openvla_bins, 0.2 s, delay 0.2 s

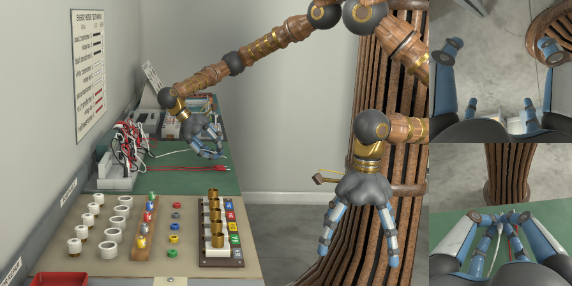R 13 38 1905, 66 74 13, -58 62 -53, 8, tips 0 -12 175, 12 0 176, 2 15 176, -16 -4 176. L 349 236 1212, -3 97 26, -47 -24 85, 195, tips 0 110 179, 110 0 179, 0 -110 179, -110 0 179. Base. Camera 576, 3 -97 -25

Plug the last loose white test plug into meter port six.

127 127 128 128 128 128 0 128 128 128 128 128 128 128 128 128 128 128 128 128 128 128 128 128 128 255 128 128 128 128 128 128 128 128 128 128 128 128 128 128 128
